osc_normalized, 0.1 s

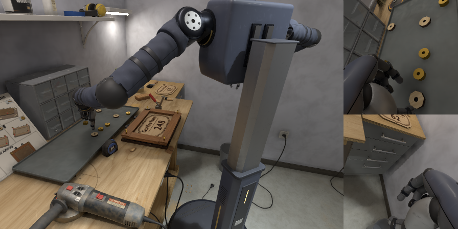R 452 -430 163, 0 0 -100, 98 19 0, 18, tips 15 24 125, 15 69 126, 6 44 74, -9 40 66, -21 39 60. L 383 552 89, 0 0 -100, -99 12 0, 27, tips 15 -18 124, 15 -76 126, 6 -43 74, -10 -41 66, -22 -39 59. Base. Camera -552 576 586, 80 -40 -45, -43 -90 4

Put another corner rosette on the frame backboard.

[0.000, 0.000, 0.000, 0.000, 0.000, 0.000, 0.63, 0.000, 0.000, 0.000, 0.000, 0.000, 0.000, 0.000, 0.000, 0.000, 0.000, 0.000, 0.000, 0.000, 0.000, 0.000, -0.001, 0.004, -0.023, 0.007, 0.000, 0.007, 0.44, 0.000, 0.000, 0.000, 0.000, 0.000, 0.000, 0.000, 0.000, 0.000, 0.000, 0.000, 0.000, 0.000, 0.000, 0.000, 0.000, 0.000, 0.000]
